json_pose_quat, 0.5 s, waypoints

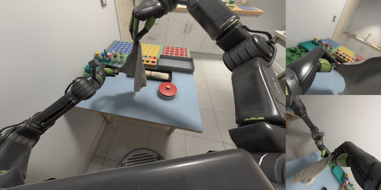R 507 -43 347, -1 39 -92, -17 91 38, 0, tips 14 53 121, 23 54 126, 4 45 124, -13 47 121, -27 49 109. L 538 62 189, 46 -76 -47, -88 -45 -14, 0, tips 12 -47 123, 22 -51 126, 3 -49 126, -13 -47 122, -28 -49 109. Base. Camera 97 -10 518, 60 -9 -79, -14 -99 0
{"right": {"position": [0.507, -0.043, 0.347], "rotation": [0.012, -0.083, 0.977, 0.198], "gripper": 0.000, "thumb": [0.014, 0.053, 0.121], "index": [0.023, 0.054, 0.126], "middle": [0.004, 0.045, 0.124], "ring": [-0.013, 0.047, 0.121], "little": [-0.027, 0.049, 0.109]}, "left": {"position": [0.538, 0.062, 0.189], "rotation": [0.216, 0.710, -0.479, 0.469], "gripper": 0.000, "thumb": [0.012, -0.047, 0.123], "index": [0.022, -0.051, 0.126], "middle": [0.003, -0.049, 0.126], "ring": [-0.013, -0.047, 0.122], "little": [-0.028, -0.049, 0.109]}, "base": [0.000, 0.000, 0.000]}

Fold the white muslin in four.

{"right": {"position": [0.488, -0.045, 0.336], "rotation": [0.041, -0.114, 0.975, 0.186], "thumb": [0.020, 0.083, 0.101], "index": [0.019, 0.028, 0.114], "middle": [0.005, 0.036, 0.119]}, "left": {"position": [0.530, 0.089, 0.206], "rotation": [0.189, 0.692, -0.556, 0.420], "thumb": [0.020, -0.081, 0.103], "index": [0.018, -0.028, 0.114], "middle": [0.005, -0.038, 0.120], "ring": [-0.013, -0.048, 0.122]}}
